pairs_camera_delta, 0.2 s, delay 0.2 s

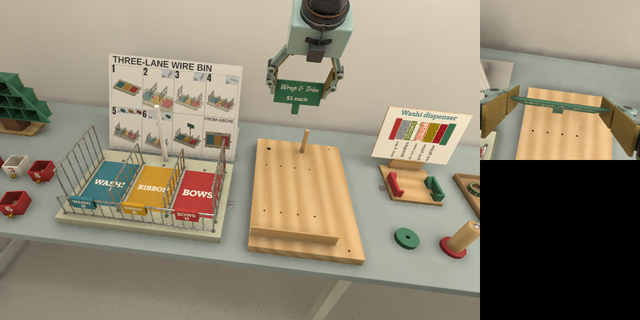R 163 -197 763, 0 38 92, 99 11 -5, 129. Camera 603, 6 -73 -68

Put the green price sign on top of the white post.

position x=-94 y=-11 z=-29 rotation rx=+0.2 ry=-0.4 rz=+0.1 grip=-9
